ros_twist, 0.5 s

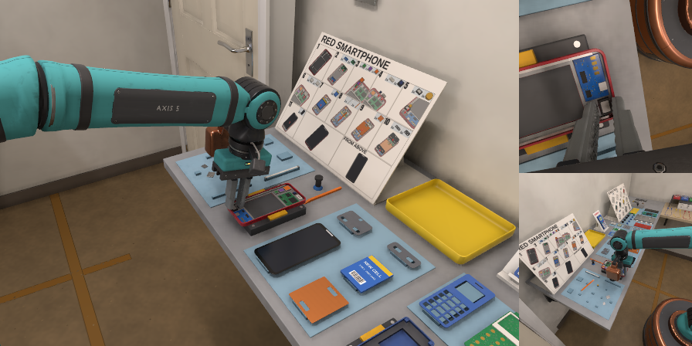R 607 -24 38, -21 4 -98, -96 17 21, 16. Camera 195 -589 594, 53 63 -57, 76 -65 0

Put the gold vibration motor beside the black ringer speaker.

twist: {linear: {x: 0.079, y: 0.070, z: 0.025}, angular: {x: -0.03, y: -0.13, z: 0.00}}
gripper: {position: 0.021}
